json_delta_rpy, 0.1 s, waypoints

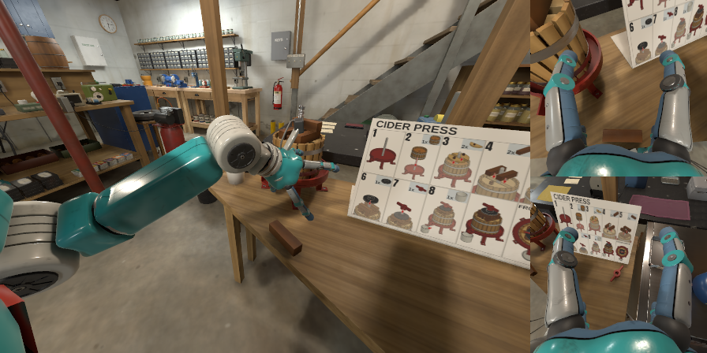R 484 -364 1106, 77 28 -57, -13 -80 -58, 126, tips 0 -72 123, 73 0 123, 0 89 114, -89 0 114. L 503 167 883, 76 -29 -58, 12 -81 57, 126, tips 0 73 123, 73 0 123, 0 -89 114, -89 0 114. Base. Head 33 30. Camera 152 50 1098, 73 47 -50, 55 -84 0

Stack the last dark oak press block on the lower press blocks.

{"right": {"position": {"x": -0.2, "y": -0.5, "z": 0.0}, "rotation": {"roll": -0.1, "pitch": -0.2, "yaw": 0.1}, "thumb": {"thumb_x": 0.0, "thumb_y": -1.0, "thumb_z": -0.1}, "index": {"index_x": -0.3, "index_y": 0.0, "index_z": -0.1}, "middle": {"middle_x": 0.0, "middle_y": 1.0, "middle_z": -0.2}, "ring": {"ring_x": -1.0, "ring_y": 0.0, "ring_z": -0.2}}, "left": {"position": {"x": -19.3, "y": -6.9, "z": -27.0}, "rotation": {"roll": -0.1, "pitch": 0.2, "yaw": -0.2}, "thumb": {"thumb_x": 0.0, "thumb_y": 0.1, "thumb_z": 0.0}, "index": {"index_x": 0.6, "index_y": 0.0, "index_z": 0.0}, "middle": {"middle_x": 0.0, "middle_y": -0.8, "middle_z": -0.6}, "ring": {"ring_x": -0.3, "ring_y": 0.0, "ring_z": -0.6}}, "base": {"forward": 0.9, "left": 0.0, "turn_left": 0.0}, "head": {"pan": 0.1, "tilt": 0.0}}
